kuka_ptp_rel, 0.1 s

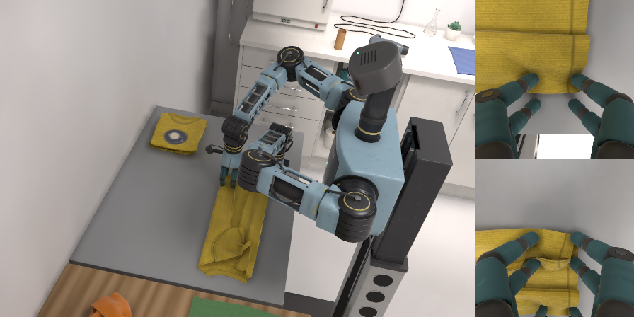R joints 98 45 -120 113 -94 66 -24, 416 -172 17, 0 0 -100, 0 -100 0, 36, tips 19 -26 131, 19 26 131, -19 27 131, -19 -27 131. L joints 86 -21 -107 82 -92 74 14, 276 -177 18, 0 0 -100, 0 -100 0, 37, tips 19 27 131, 19 -26 130, -19 -26 131, -19 26 131. Torso joints 711. Base. Camera 274 1063 1152, 8 -76 -64, -98 -18 10

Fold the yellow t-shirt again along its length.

R: PTP_REL {A1 -0.04, A2 0.03, A3 -0.04, A4 0.00, A5 -0.07, A6 -0.05, A7 0.00}
R: GRIP(7.6)
R: SET_thumb({thumb_x 0.0, thumb_y 2.7, thumb_z -0.6})
R: SET_index({index_x 0.0, index_y -4.2, index_z -1.3})
R: SET_middle({middle_x 0.0, middle_y -3.7, middle_z -1.6})
R: SET_ring({ring_x 0.0, ring_y 3.6, ring_z -1.5})
L: GRIP(9.6)
L: SET_thumb({thumb_x 0.0, thumb_y -2.7, thumb_z -0.9})
L: SET_index({index_x 0.0, index_y 4.1, index_z -1.8})
L: SET_middle({middle_x 0.0, middle_y 4.3, middle_z -1.4})
L: SET_ring({ring_x 0.0, ring_y -4.1, ring_z -1.6})
